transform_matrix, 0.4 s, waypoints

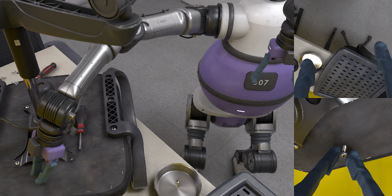R 637 -678 200, 31 -32 -89, 72 70 0, 11. L 373 -52 342, 0 0 -100, 0 100 0, 100. Camera 1040 -377 895, -71 -4 -70, -6 100 1
right matrix: -0.625 0.717 0.310 0.637 0.640 0.697 -0.323 -0.678 -0.448 -0.003 -0.894 0.200; gripper: 0.011
left matrix: -1.000 0.001 -0.001 0.373 0.001 1.000 -0.001 -0.052 0.001 -0.001 -1.000 0.342; gripper: 0.100

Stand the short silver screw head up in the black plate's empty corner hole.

right matrix: -0.625 0.716 0.311 0.632 0.640 0.698 -0.321 -0.673 -0.447 -0.002 -0.894 0.217; gripper: 0.000
